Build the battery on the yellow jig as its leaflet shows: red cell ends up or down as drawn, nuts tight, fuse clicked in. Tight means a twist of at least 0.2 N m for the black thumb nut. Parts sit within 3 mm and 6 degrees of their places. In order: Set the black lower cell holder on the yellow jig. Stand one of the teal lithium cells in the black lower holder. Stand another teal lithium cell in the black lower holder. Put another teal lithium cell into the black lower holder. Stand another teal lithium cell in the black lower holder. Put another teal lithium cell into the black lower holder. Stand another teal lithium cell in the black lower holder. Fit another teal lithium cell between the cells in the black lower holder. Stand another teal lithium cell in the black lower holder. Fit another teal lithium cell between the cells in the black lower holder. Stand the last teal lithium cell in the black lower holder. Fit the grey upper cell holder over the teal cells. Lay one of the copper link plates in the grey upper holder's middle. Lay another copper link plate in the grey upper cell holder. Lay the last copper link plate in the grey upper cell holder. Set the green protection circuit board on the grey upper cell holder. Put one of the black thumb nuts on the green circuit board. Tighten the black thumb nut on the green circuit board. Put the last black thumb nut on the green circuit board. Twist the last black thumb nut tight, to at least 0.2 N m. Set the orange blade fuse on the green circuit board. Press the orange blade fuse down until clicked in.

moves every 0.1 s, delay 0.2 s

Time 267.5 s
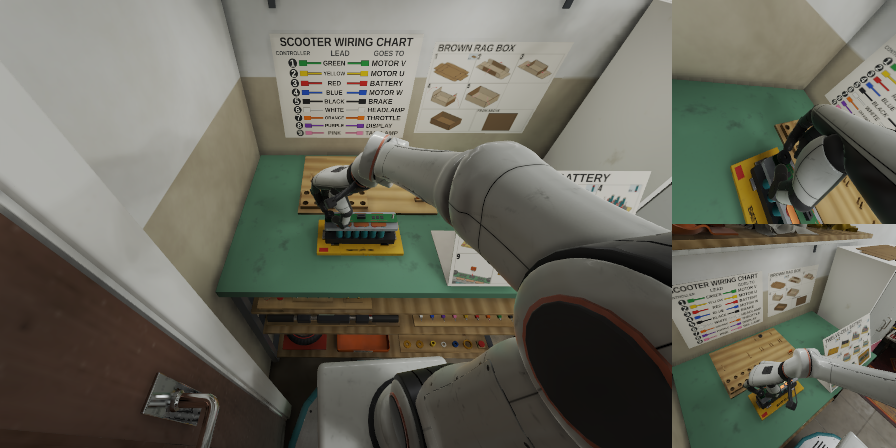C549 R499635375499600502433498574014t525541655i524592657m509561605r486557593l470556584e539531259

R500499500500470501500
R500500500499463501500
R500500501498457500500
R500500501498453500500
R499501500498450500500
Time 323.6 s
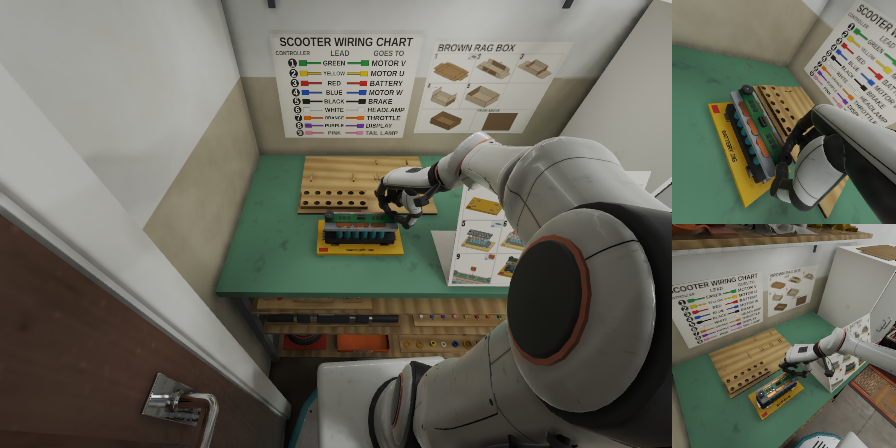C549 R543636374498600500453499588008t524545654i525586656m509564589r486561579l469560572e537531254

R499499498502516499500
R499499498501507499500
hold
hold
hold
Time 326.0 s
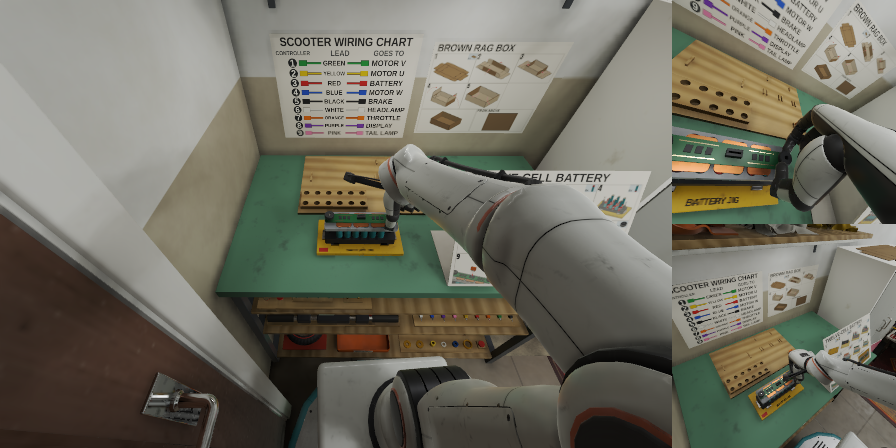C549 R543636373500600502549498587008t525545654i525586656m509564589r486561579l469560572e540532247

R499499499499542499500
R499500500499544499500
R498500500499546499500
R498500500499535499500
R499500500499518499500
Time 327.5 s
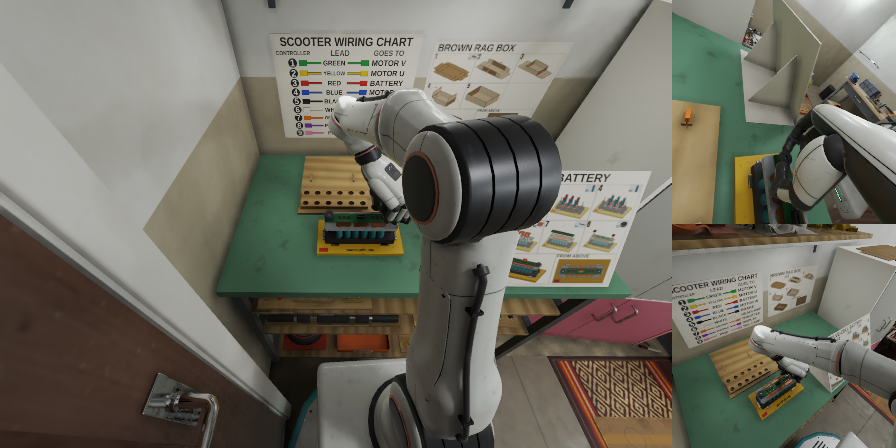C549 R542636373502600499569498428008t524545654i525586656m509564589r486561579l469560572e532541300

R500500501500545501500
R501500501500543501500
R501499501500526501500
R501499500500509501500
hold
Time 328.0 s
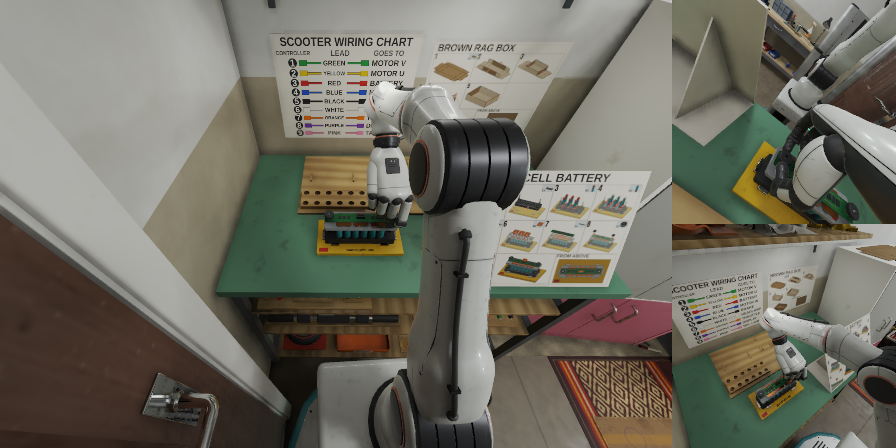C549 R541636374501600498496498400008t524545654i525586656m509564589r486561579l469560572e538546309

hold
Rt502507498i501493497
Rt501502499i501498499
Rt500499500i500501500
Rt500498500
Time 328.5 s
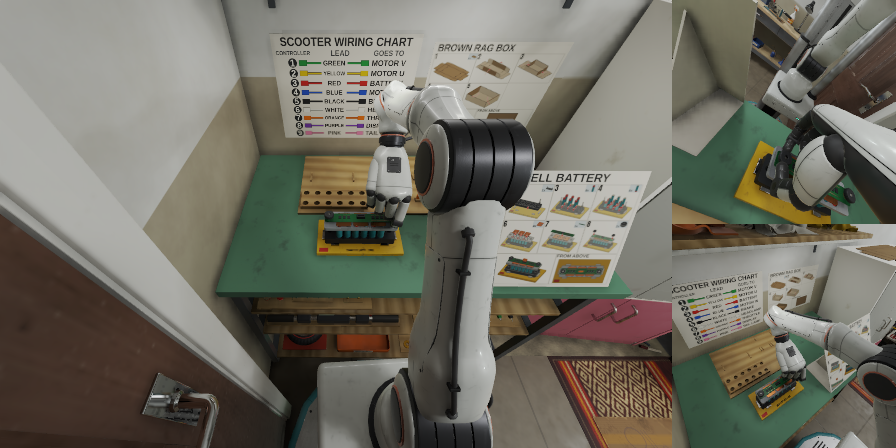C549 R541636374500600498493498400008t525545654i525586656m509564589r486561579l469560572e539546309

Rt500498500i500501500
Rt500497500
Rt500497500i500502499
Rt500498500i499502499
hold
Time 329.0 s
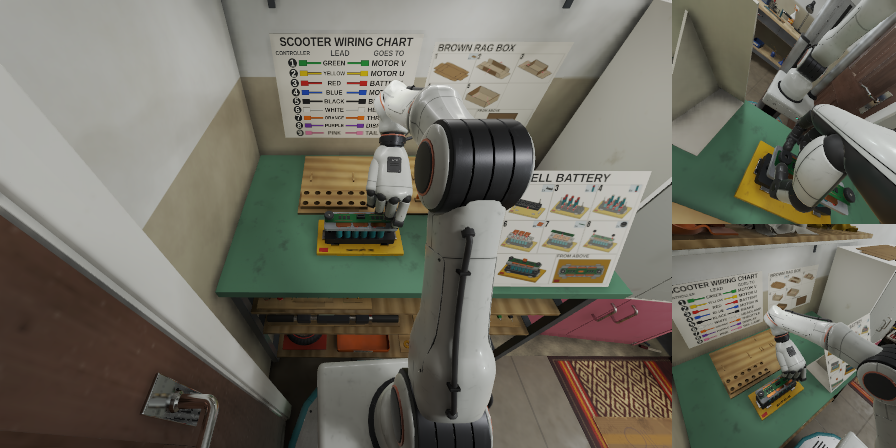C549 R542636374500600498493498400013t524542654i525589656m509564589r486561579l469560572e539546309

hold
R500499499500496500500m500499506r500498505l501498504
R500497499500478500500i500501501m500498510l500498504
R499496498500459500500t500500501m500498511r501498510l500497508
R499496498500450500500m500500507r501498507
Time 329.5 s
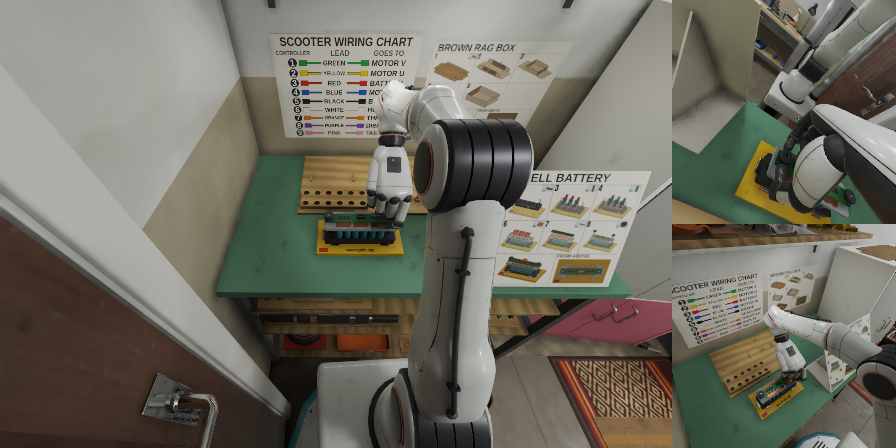C549 R542636374500600498507498400015t524541654i525592656m509562595r486559583l469558575e537545308

R500498497500448499500m500500505r500499507l500501504
R501499497500447499500r499500503l501500502
R501499497500447499500m500500503r499500503l501500502
R501498498501447500500
R502498498501448500500l500499502
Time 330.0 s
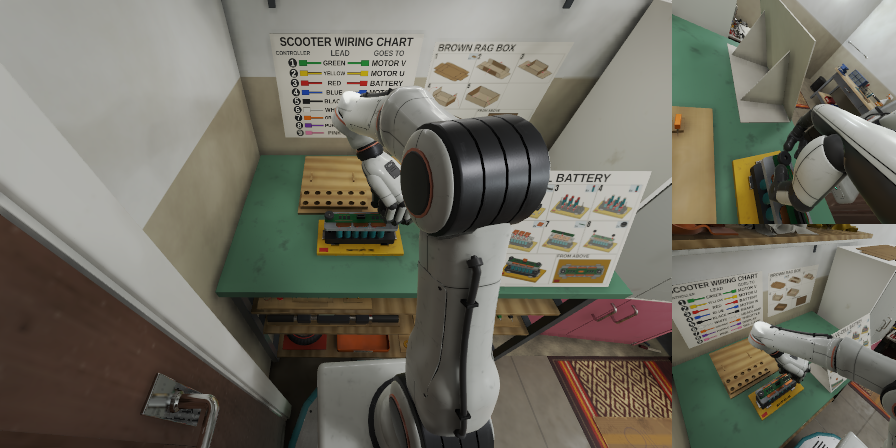C549 R542635373501600498586498449015t524541655i525592656m509561604r486558593l469557582e532537292

R502498498501448500500
R502498498501449500500l501499501
R502499498501449500500l501500501
R502499498502451500500
R502499498502456501500
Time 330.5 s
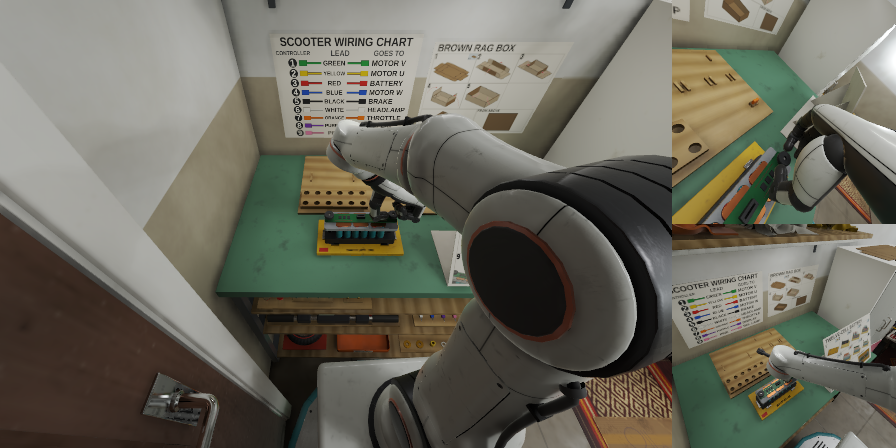C549 R542635373502600499591499542015t524541655i525592656m509561605r486557594l470555584e538531263

R502498499502463501500
R501499499502467501500
R501499499502473501500
R501499499502479501500
R501499500501483501500
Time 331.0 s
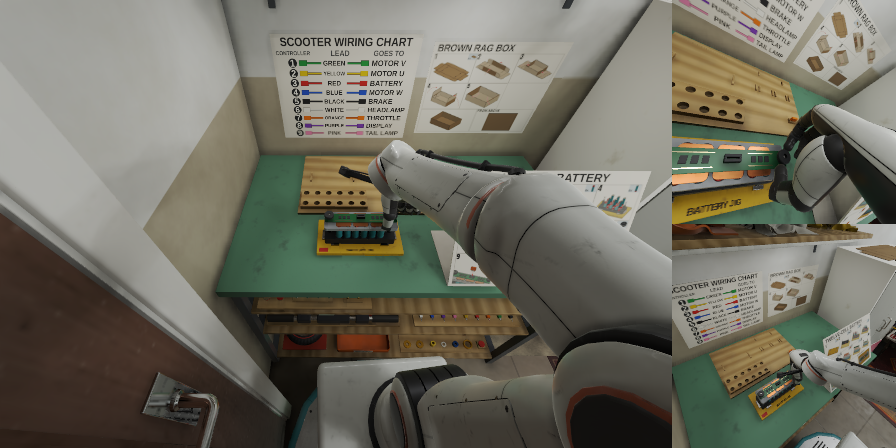C549 R543635373502600501543499590015t524541655i525592656m509561605r486557594l470556585e540532245

R501499500501484501500
R501499500501485501500
R501499500501485501500
R500499500500484501500
R500500500500483501500
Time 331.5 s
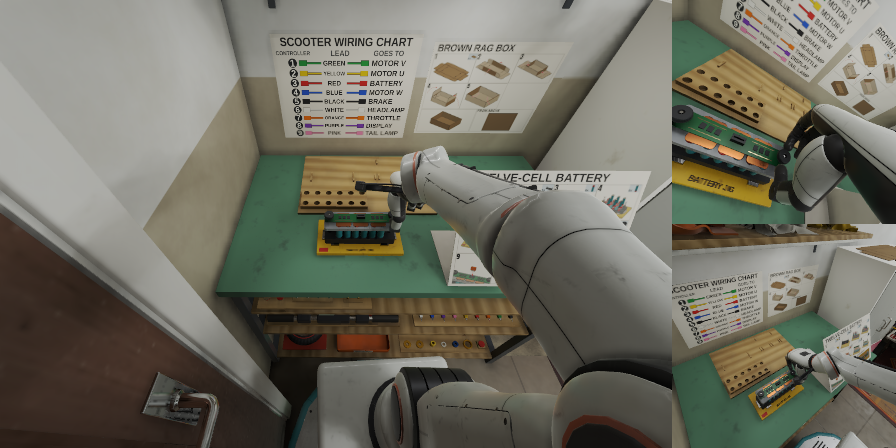C549 R543635373501600502513498599015t524541655i525592656m509561605r486557594l470556585e538533243

R500500500500484501500
R501499500501484501500
R500499501501484501500
R500499501500484501500
R500500500500483501500
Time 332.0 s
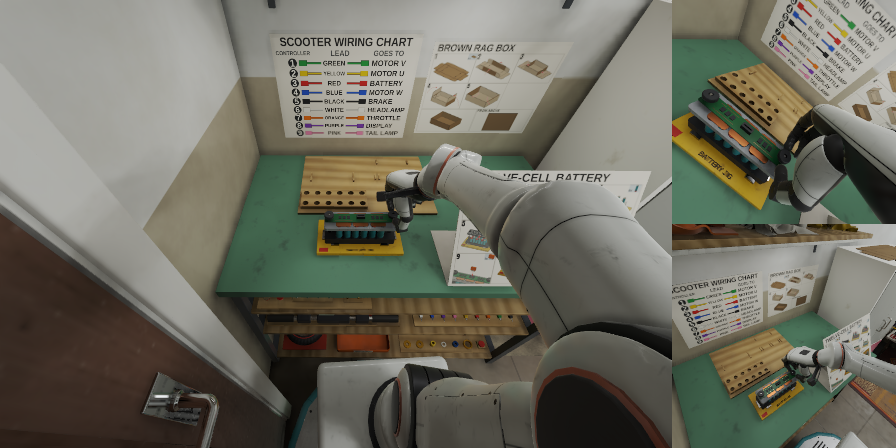C549 R543635373501600502482498598015t524541655i525593657m509561605r486557594l470556585e536532246

R501500500500480501500
R500500500500476501500
R500499501500473501500
R500500501500471501500
R500500501499465501500
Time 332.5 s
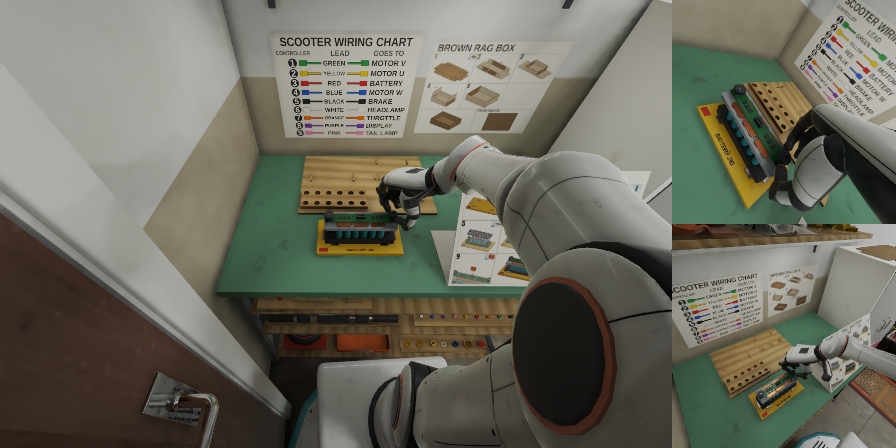C549 R543635374500600503444498583015t524541655i525592657m509561605r486557594l470556585e538531256

R500501501499460501500
R500501501499454501500
R500501500498450500500
R500502500498448500500
R499503501497449500500
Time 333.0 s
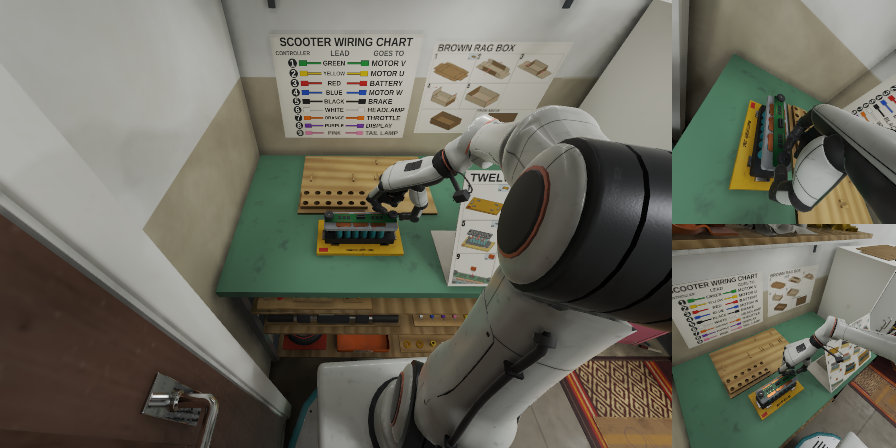C549 R542635374499600503402498519015t524541655i525592657m509561605r486557594l470556585e546534280

R499503501497464500500
R500502500497484500500
hold
hold
hold
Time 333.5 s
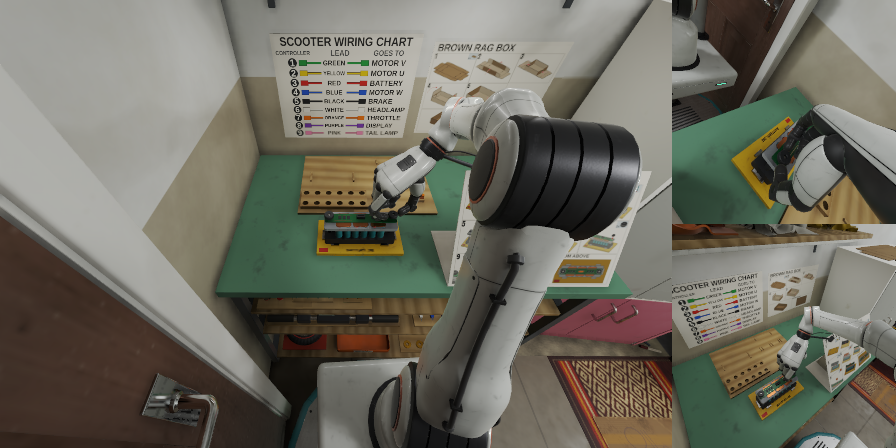C549 R542636374497600500406498467015t524541655i525592657m509561605r486557594l470556585e548539296

hold
Rt500504500i500496500
Rt500505500i500495500
Ri500495500
R500499499t500503500i500499500
Rt500500499i500497499
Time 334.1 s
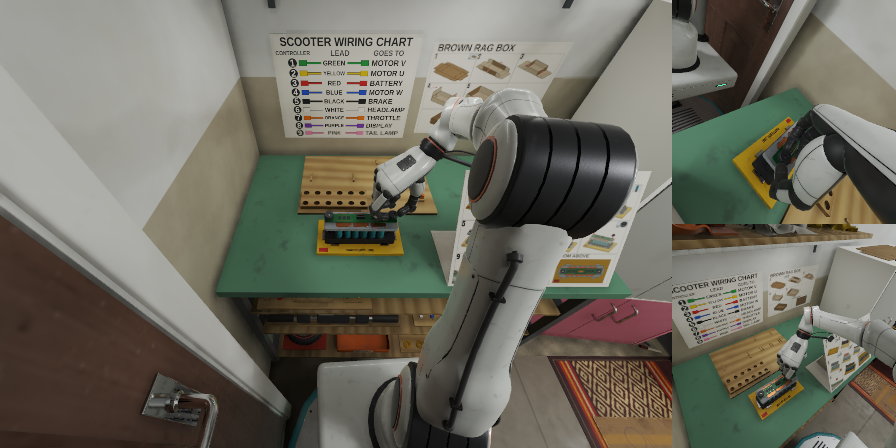C549 R542636374498600499405498467010t524544655i525589657m509561605r486557594l470556585e548539296

Rt500504497i501494497m500500496r500500496l500500497
Rt501507496i502490495m500499495l501500496
Rt501508496m500500495r500500496l501501496
R501499499500506500500t501509497i502490496m500500495r500500496l501501496
R501499498500526499500m500500495r500500496
R502498497500544499500m500500496r500501496l500501497
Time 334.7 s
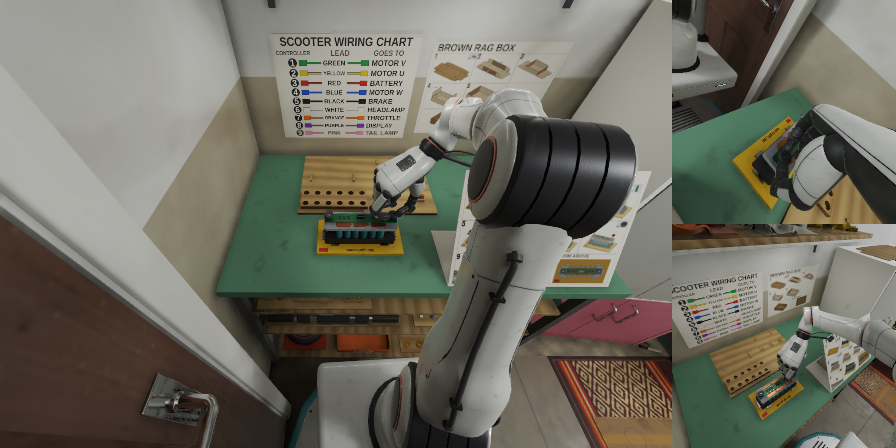C549 R542636374498600499404498471007t525546654i525587656m509561599r486557589l470557580e548539295

R502498497501552500500m500500496r500501496l500501497
R502498497502551500500m500500496r500501496l500501497
R502498497502549500500
R501498497502545499500m500501497r500501497l500501497
R501498497502538499500
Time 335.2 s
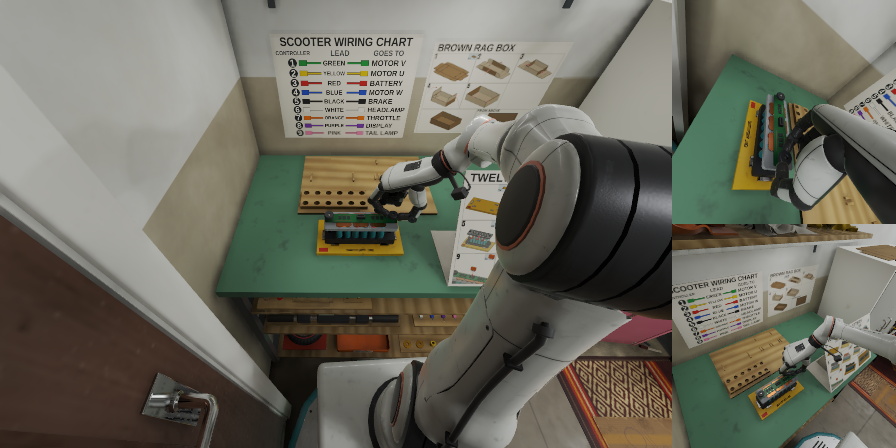C549 R543636374498600499417499555007t524546654i525587656m509561592r486558583l469558575e543532271

R501498497502532499500m500502498r499502498l500501498
R501499497502528499500
R501499497502526499500
R501499497501522499500t502509496r500502499
R501499498501518499500
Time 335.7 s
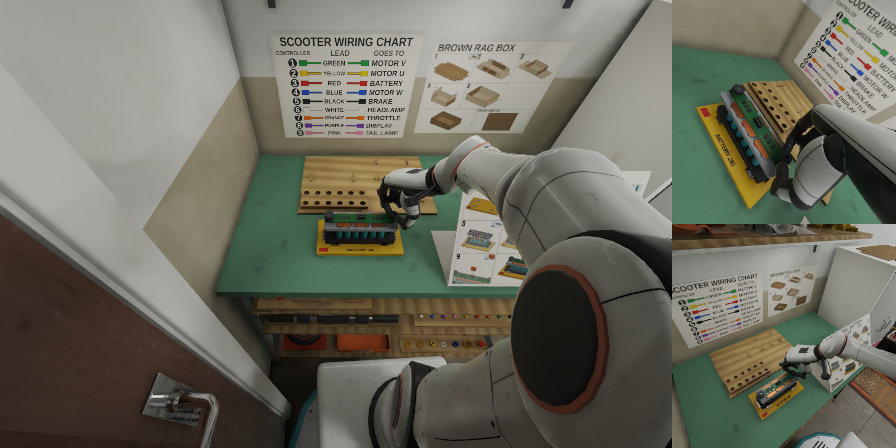C549 R543636374499600501464499593008t524546654i525587656m509564589r486560580l469559572e537531252

R500499498501517498500
R500499498500516499500
R501500498500516499500
R501500498500516499500
R500499498500516499500
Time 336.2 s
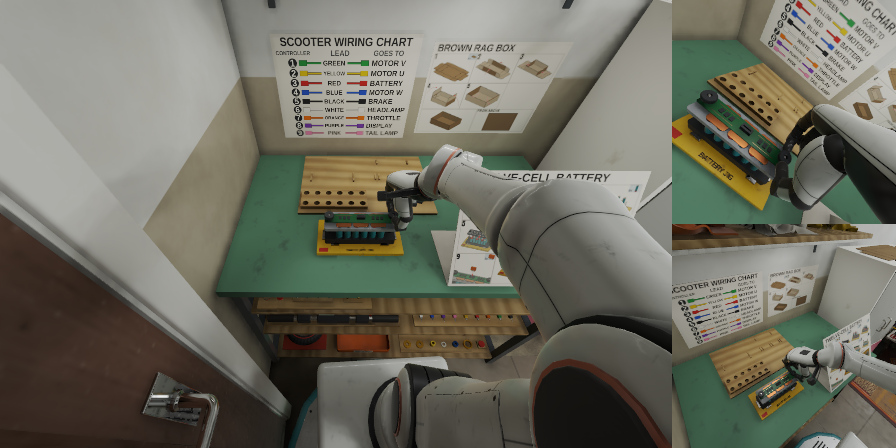C549 R543636373500600501495499600008t525546654i525587656m509564589r486561579l469559572e537532245

R500500498500516499500
R500500498500516499500
R501499498500517499500
R501499499500517499500
R500500499500516499500
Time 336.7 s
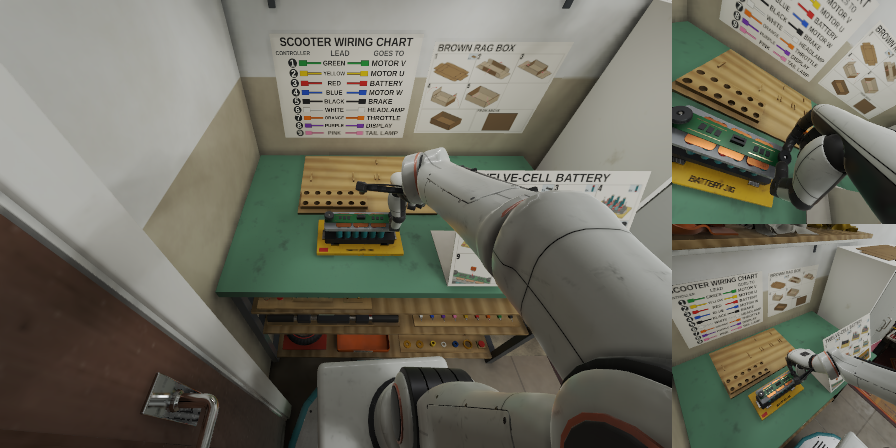C549 R543636373500600502526498597008t525546654i525587656m509564589r486561579l469559572e539533243

R500500499500517499500
R500499499499524499500
R500499499499530499500
R500499499500533499500
R500499500500539500500
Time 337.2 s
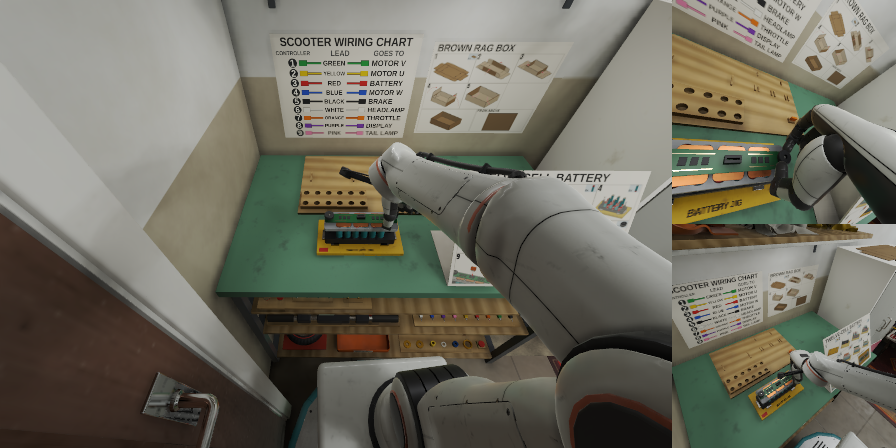C549 R543636373501600501562498578008t525546654i526587656m509564589r486561579l469559572e541532249

R499499500499545500500
R498499501499550500500
R498499501498551499500
R499499501498551500500
R498499501498552501500
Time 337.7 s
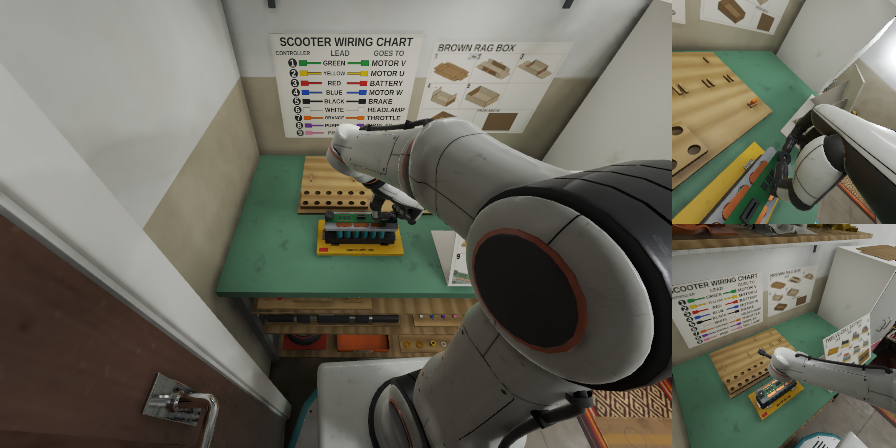C549 R542636373502600501600498504008t525546654i526586656m509564589r486561579l469559572e535532274

R499499501499551501500
R499499502499551501500
R500499502499552501500
R500499502499552501500
R500499501499552502500
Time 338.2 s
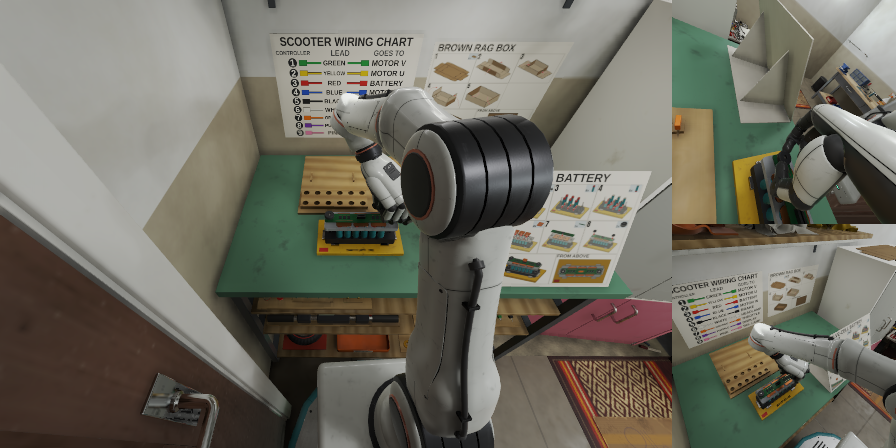C549 R541636373502600499559498419008t525546654i525587656m509564589r486561579l469559572e532541300

R501499501500550502500
R501498501500534502500
R501498500500514502500
hold
hold
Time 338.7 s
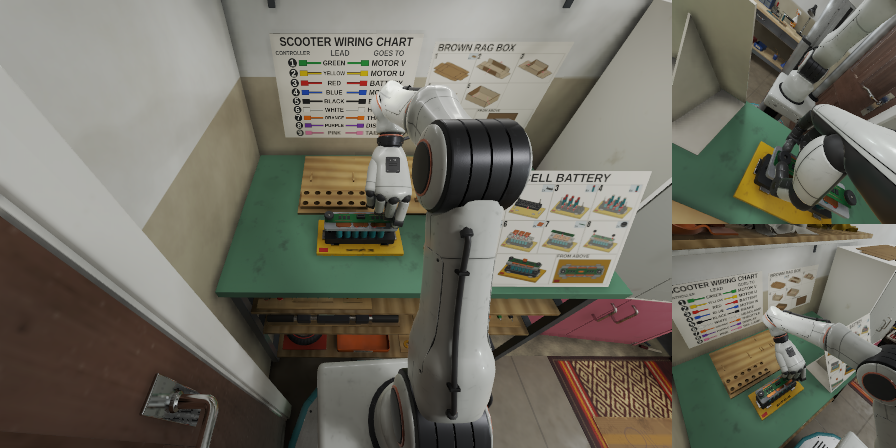C549 R541636374501600497493497400008t525546654i525587656m509564589r486561579l469559572e539546309

Rt501505498i501494497
Rt500501500i500499500
Rt500499500i500501500
Rt500499500i500501500
Rt500498499i500501499
Rt500497499i500502499
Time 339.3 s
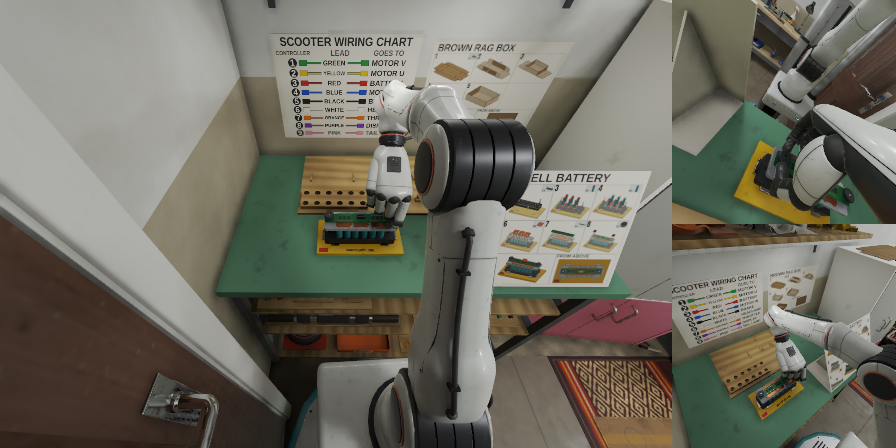C549 R541636374500600498493498400011t525544655i525589657m509564589r486561579l469559572e539546309

Rt500497500i500503499
hold
Rm500499505r500499502l500499502
Ri499501500m500499508r500496508l501497508
R500499499500492500500m500500508r500498506l501498505
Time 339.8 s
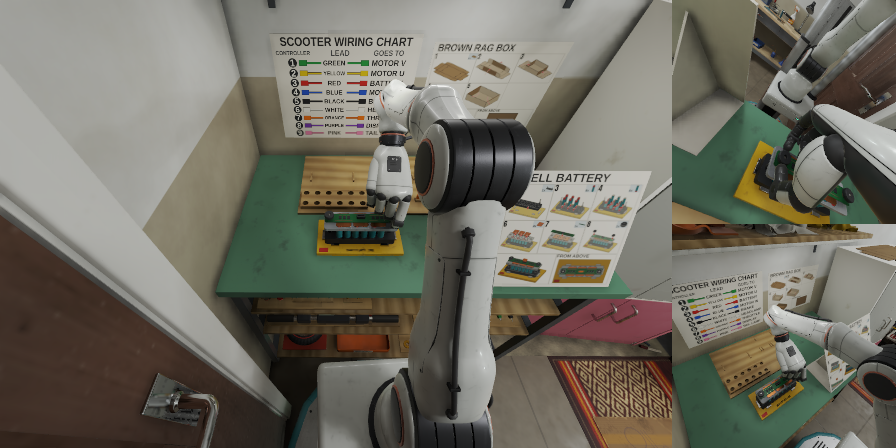C549 R541636374500600498493498400015t524541654i525592656m509563591r486561580l469559572e539546309

R500498499501472500500m499500509r500496506l502497505
R500497498501455500500m499499507r500497505l501498504
R500497497500448500500m500499506
R501498497500448499500r500500503l500500503
R501499498500448499500r500501502
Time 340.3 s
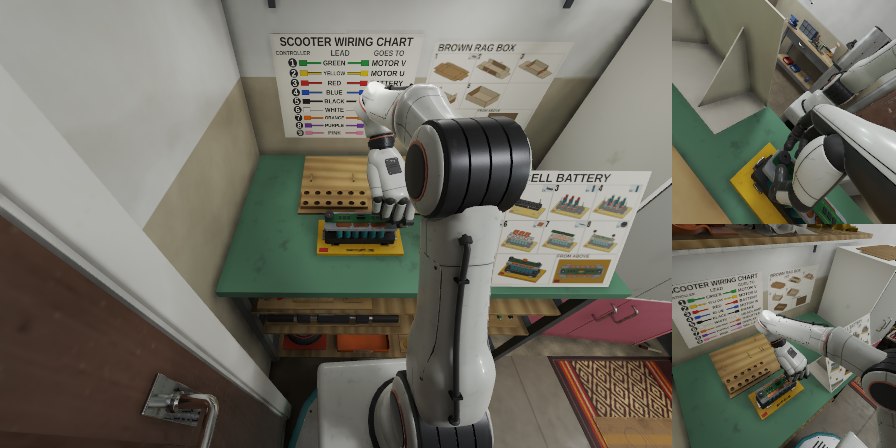C549 R541635373500600498548499412015t524541654i524593656m509561604r486555590l470555582e534542302

R501498498500448499500r500501502l500501502
R501498498501447499500r500501502
R502498498501448500500
R502499498501447500500
R502499498501448500500
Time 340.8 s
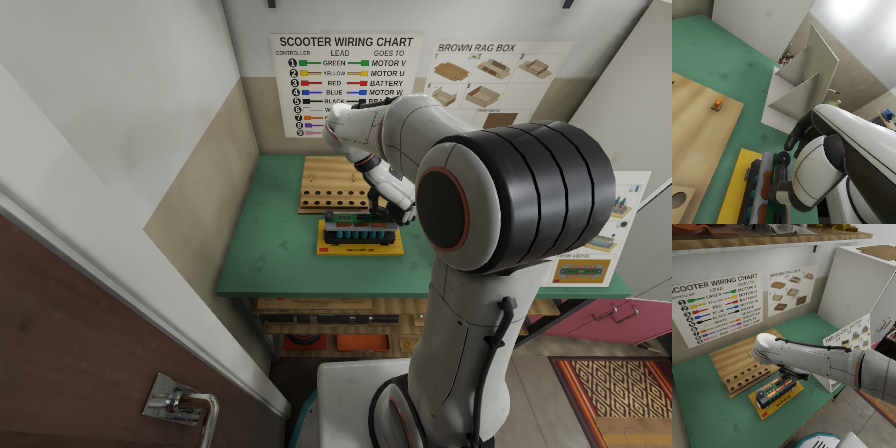C549 R542635373501600499600499492015t524541654i524593656m509561605r486557593l469556584e534533279

R502499498501450500500
R502499498502453501500
R501499499502459501500
R501498499502464501500
R501499499502469501500
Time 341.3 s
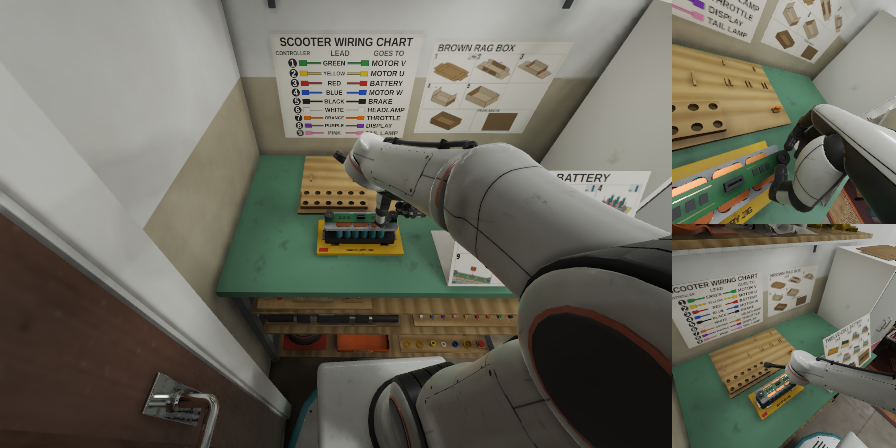C549 R543635373502600499568499573015t524541654i524593656m509561605r486557594l469556584e540531252

R501499499502475501500
R501498500502481501500
R501498500501484501500
R501499500501484501500
R501500500501484501500
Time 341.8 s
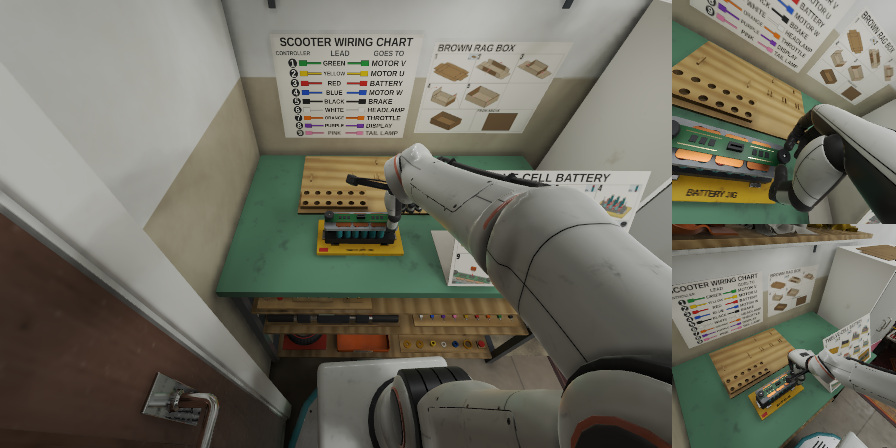C549 R543635373501600501529499596015t525541654i524593656m509561605r486557594l469556584e539533243

R501499500501484501500
R501499500500484501500
R500499500500484501500i500499500
R500500500500484501500
R500500501501484501500
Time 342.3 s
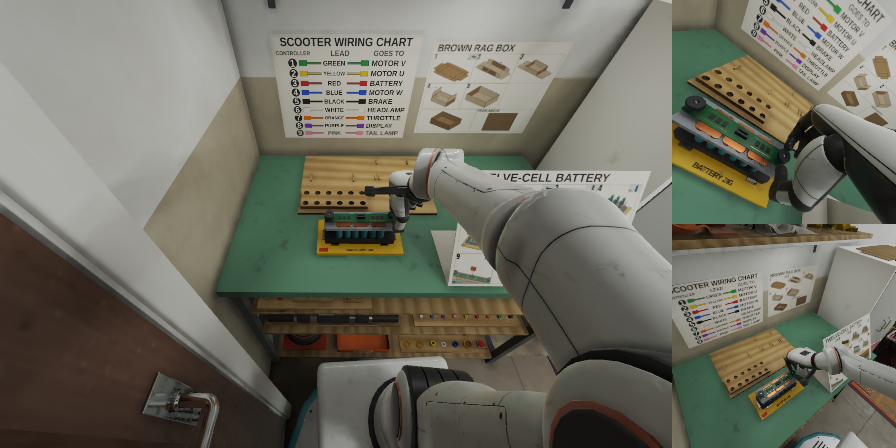C549 R543635373501600501499499600015t524541654i524593656m509561605r486557594l469556584e537533244

R500499501501484501500i500498500
R500499500500484501500
R500500500500483501500i500499500
R501500500500479501500
R501500500500475501500
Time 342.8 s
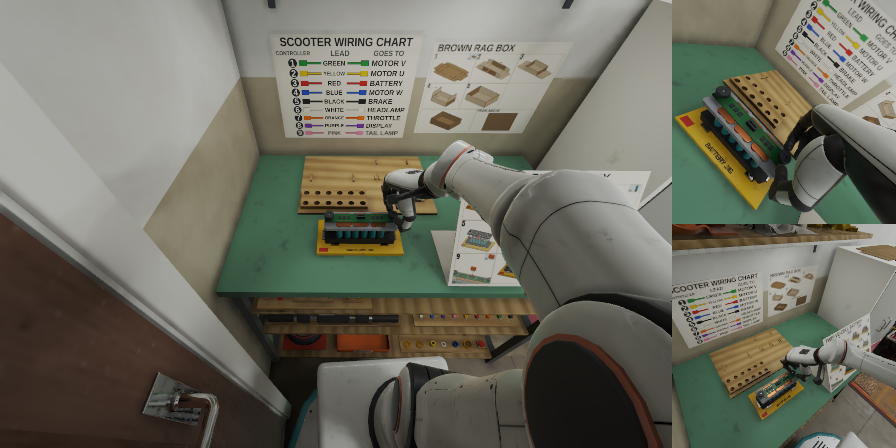C549 R543635373501600502468498595015t525541654i524592657m509561605r486557594l469556584e536532249

R500499501500473501500
R500500501500469501500
R500500501499463501500
R500501501499458501500
R500501501499453500500
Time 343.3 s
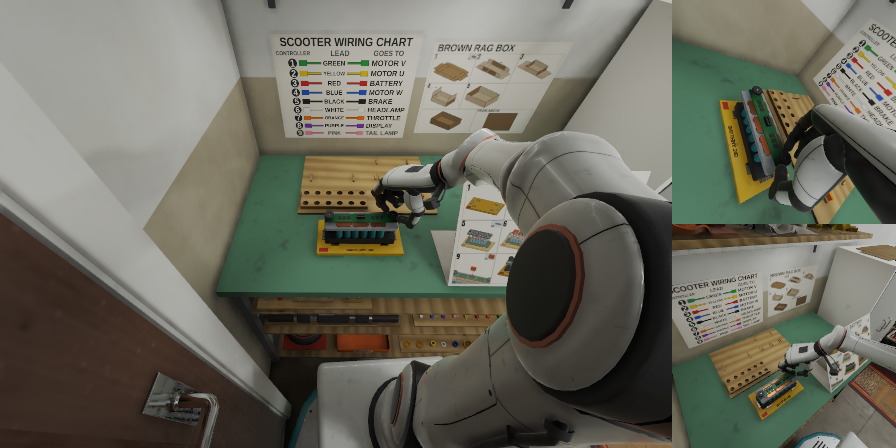C549 R543635374499600503422498563015t525541654i524592657m509561605r486557594l469556584e541531265

R500501501498450500500
R499502501498448500500
R499503501497452500500
R500502500497470500500
hold
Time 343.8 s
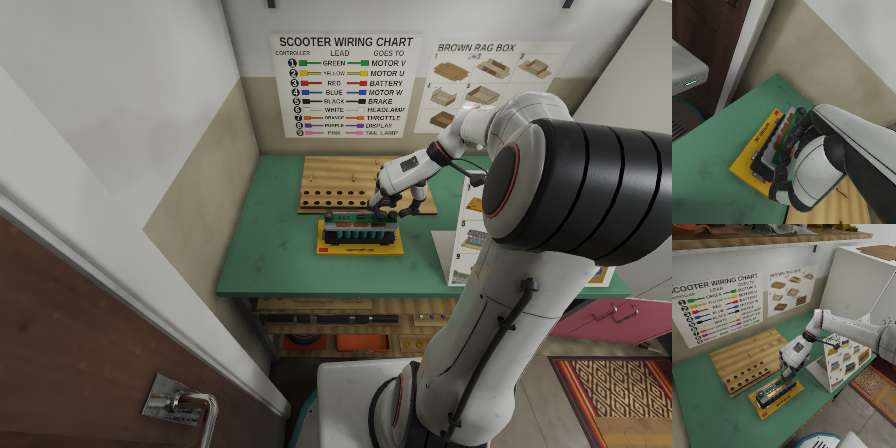C549 R542636374498600502403499476015t524541654i524592657m509561605r486557594l469556584e548537292

hold
hold
Rt500502500i501497500
Rt500505500i501495500
Ri501495500
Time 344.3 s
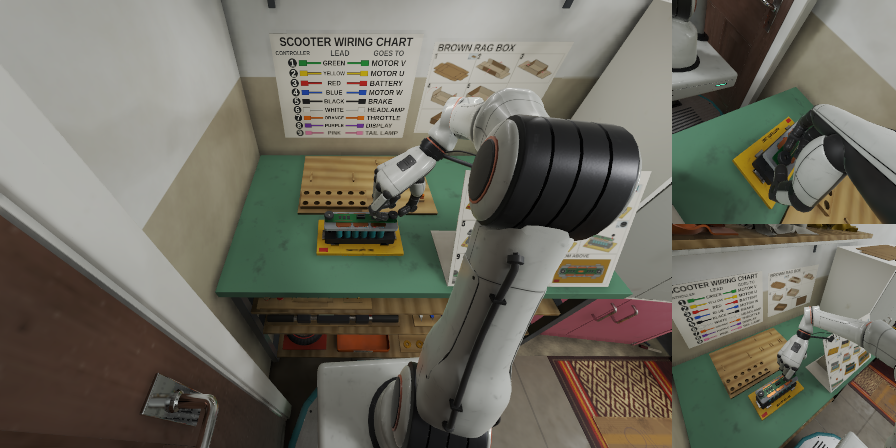C549 R542636374498600500405498468014t525541654i525592657m509561605r486557594l469556584e548539295

Ri500495500
Rt500499500i500498499
Rt500503498i500495497m500500497r500501497l501500498
Rt501508496i502491495m500499495r500500496l501501496
Rt501509496r500500496
R500499499500503500500t501509497i502490496m500500495r500500496l501501496
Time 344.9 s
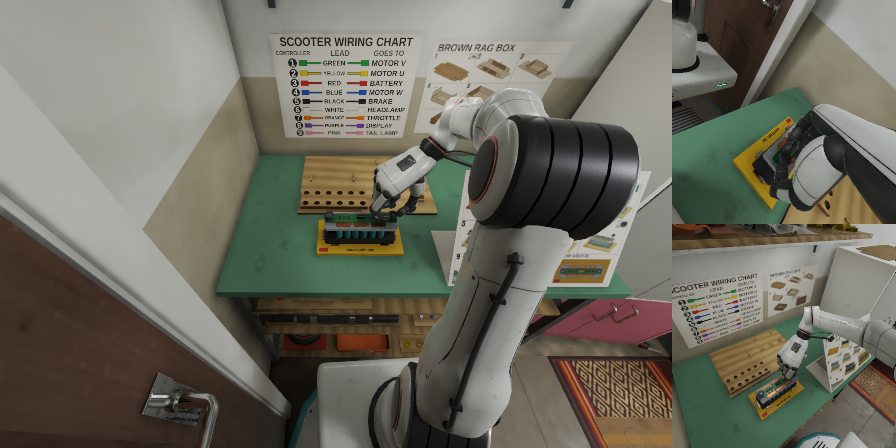C549 R542636374498600500405498468008t525545654i525587656m509561602r486557591l470556582e548539295

R501499499500521500500i501490496m500500495r500500496l501501497
R502499498500541500500t501509497m500500496r500501496l500501497
R502499497500551500500m500500496r500501496l500501497
R502499497501552500500m500500496r499501496l500501497
R502499497502549500500m500500496r499501496l500501497
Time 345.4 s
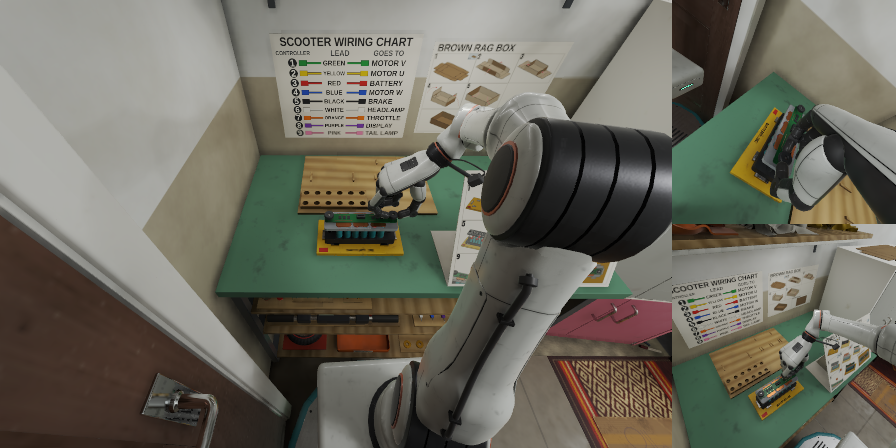C549 R542636374498600499402499518007t524545654i525587656m509561595r486558585l470558577e546534283

R502499497502548500500m500501497l500501497
R502499497502541500500m500502498r500502498
R501499497502532499500
R501499497502527499500m500502498r500502499l500500499
R501499497501526499500
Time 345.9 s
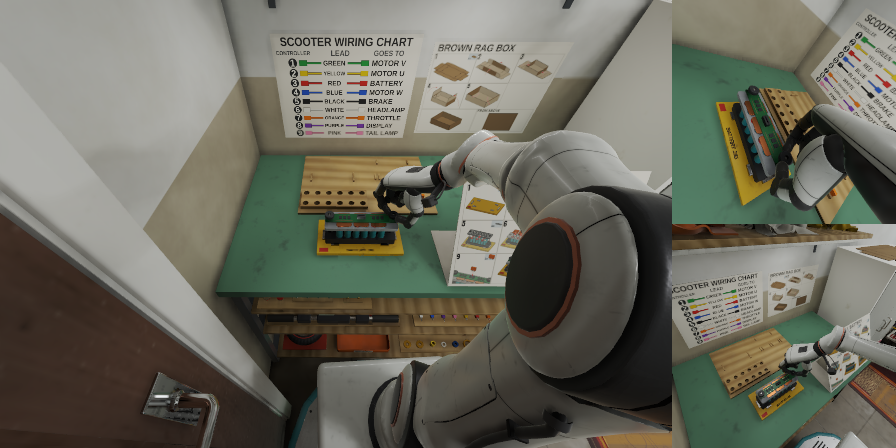C549 R543636374498600500445499583008t524546654i525587656m509563590r486560580l469559573e538531258

R502500497501523499500
R501500498501519499500
R501500498501516499500
R501500498500516499500
R501500497500516499500
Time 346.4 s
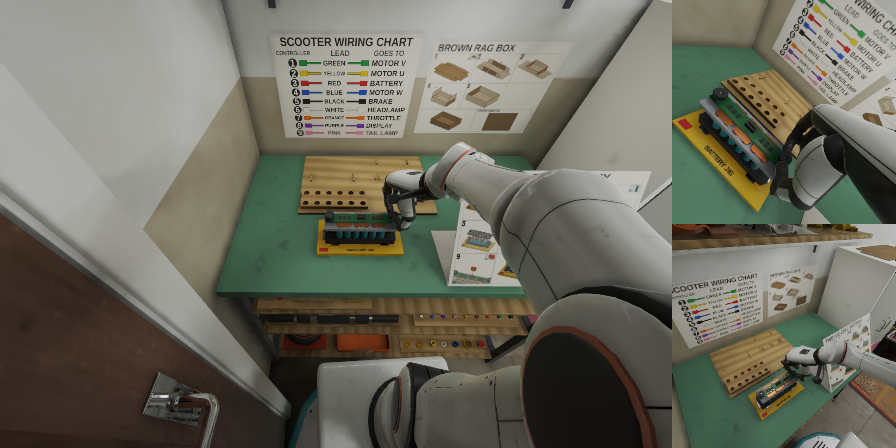C549 R543636373499600502482498598008t525546654i525587656m509564589r486561580l469559572e536532247

R501500497500515499500
R501500498500515499500
R501500498500516499500
R501500498500516499500
R501500498500516499500
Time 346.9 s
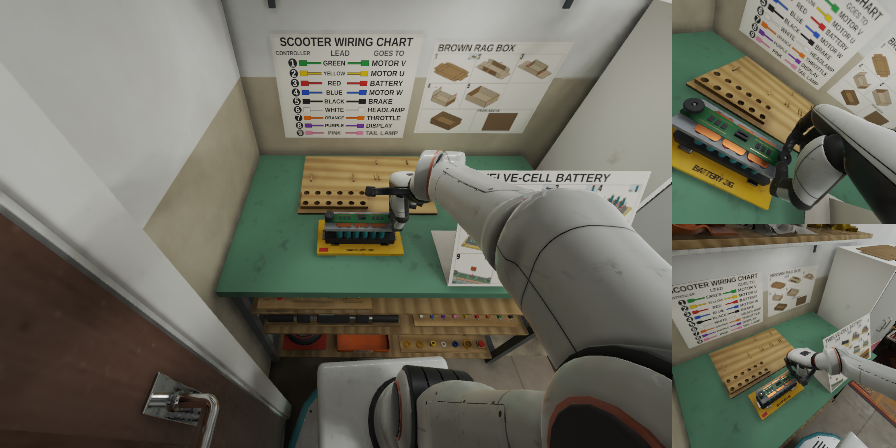C549 R543636373499600502512498599008t525546654i525587656m509564589r486561580l469559572e538533243

R501500498500516499500
R501500498500516499500
R501500499499516499500
R501500499499520500500
R501500499500527500500
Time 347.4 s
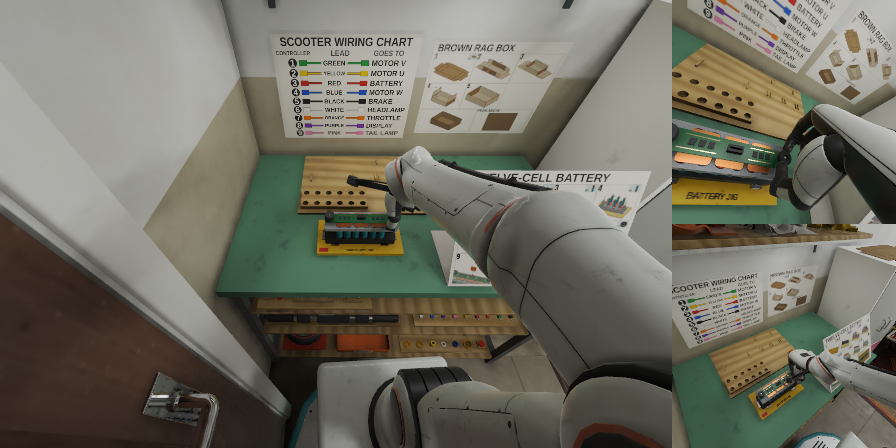C549 R543636373500600502541498591009t526546654i525587656m509564589r486561580l469559572e540533244

R501500499500532499500
R500500499499536499500
R500500500499541499500
R499500500499546500500
R499500500499550500500
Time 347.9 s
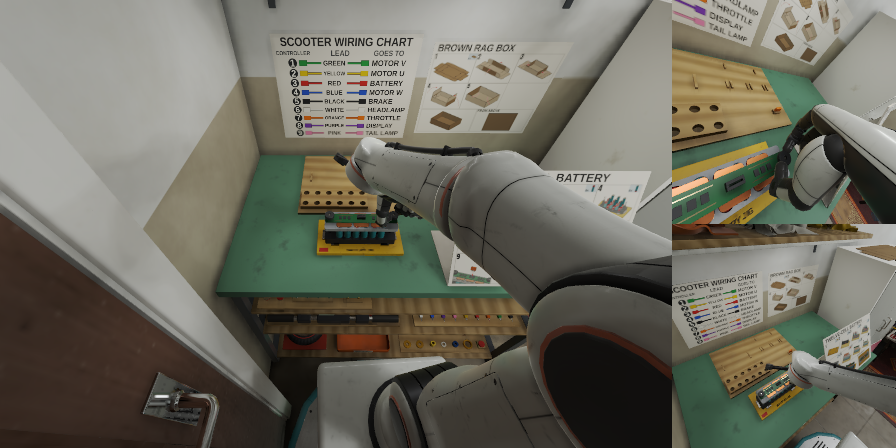C549 R542636373502600502587497549009t526545654i525586656m509564589r486561580l469559572e539531259

R499500500498551500500
R498500501498551500500
R498499501498552501500
R499499501499552501500
R499500501499552501500
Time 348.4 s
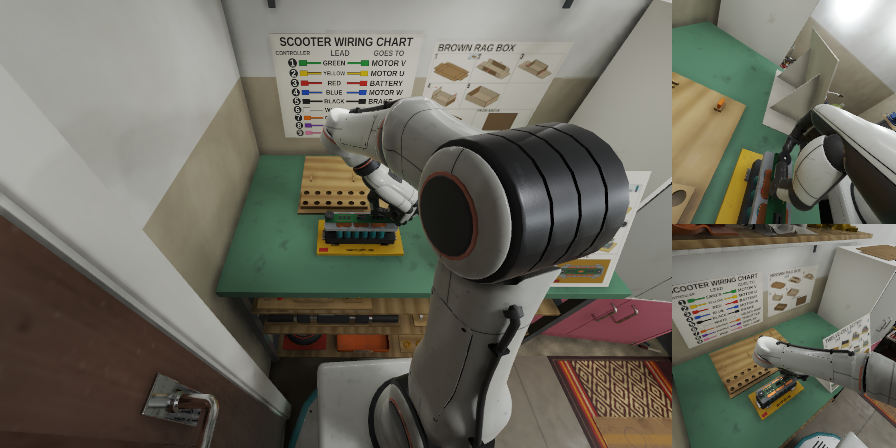C549 R542636373503600500590498457009t525545654i525586656m509564589r486561580l469559572e532536288

R499500501499552501500
R499499502499551502500
R500499502500551502500
R500499501500543502500
R500499500500523502500
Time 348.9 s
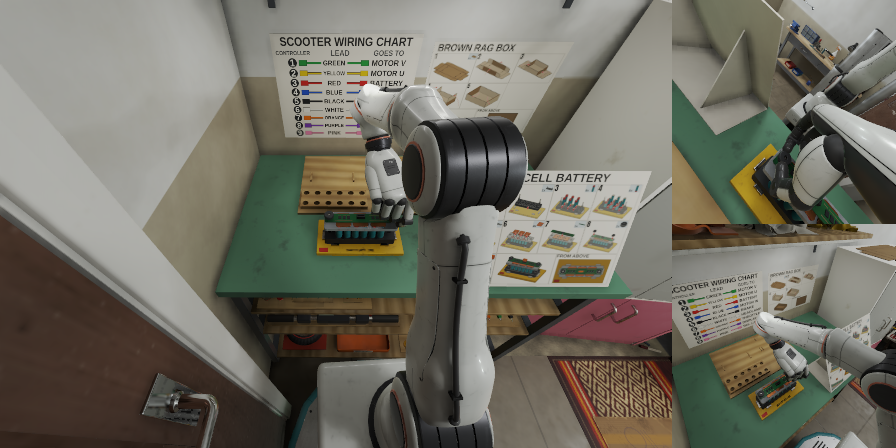C549 R541636374502600498514498401009t525546654i525587657m509564589r486561580l469559572e536545307

R500498500500507501500
Rt499509496i502490495r499501499
R500499500
hold
hold
Rt500505498i501493497
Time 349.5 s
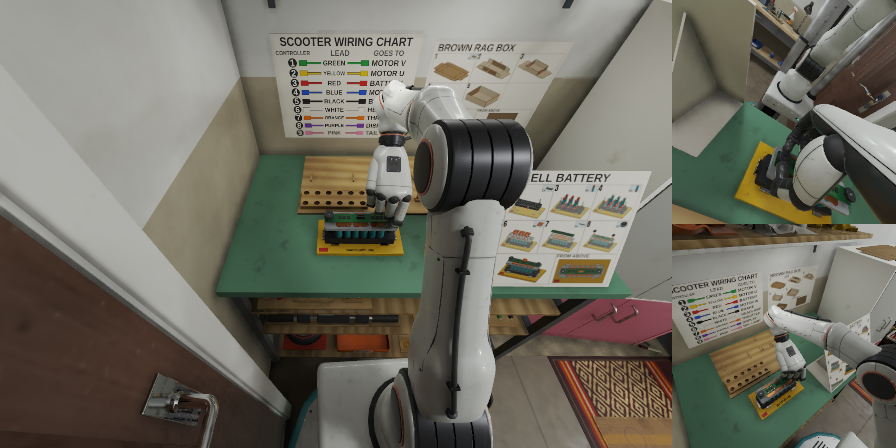C549 R542636374501600497492497400009t524545654i525588657m509564589r485561579l469559572e539546309

Rt500501500i500499500
Rt500499500i500501500
Rt500498500i500501500
Rt500498499i500501499
Rt500497500i500501499
Ri500502499
hold
Ri500502500
